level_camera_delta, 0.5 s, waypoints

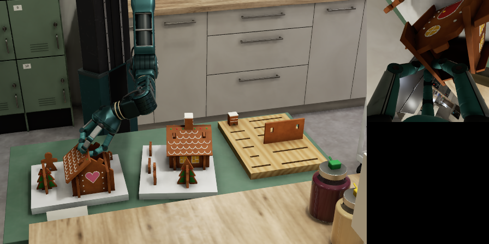R -319 872 1446, -61 67 -43, 70 20 -69, 13, tips 0 -15 151, 15 9 152, -10 6 151. Base. Camera 1030, 0 47 88, 100 1 0

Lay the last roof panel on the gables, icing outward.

R500500500500500500514t500493501i504502500m492505502 B500500500
